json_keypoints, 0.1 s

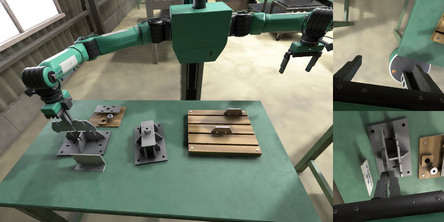R 638 -612 995, -1 0 -100, -100 6 1, 6. L 450 384 1049, -1 0 -100, 0 -100 0, 110. Base. Camera 1129 -200 1476, -73 -2 -68, 3 100 -6
{"right": {"points": [639.6, -612.5, 1114.7, 651.2, -613.2, 994.6, 625.3, -611.7, 994.9]}, "left": {"points": [450.6, 383.9, 1169.4, 449.8, 318.6, 1049.6, 449.9, 448.6, 1049.2]}, "base": [0.0, 0.0, 0.000]}

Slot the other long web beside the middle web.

{"right": {"points": [640.8, -617.8, 1093.3, 649.6, -619.4, 973.2, 629.6, -618.5, 973.4]}, "left": {"points": [450.5, 384.2, 1169.3, 449.7, 318.8, 1049.5, 449.8, 448.8, 1049.1]}}
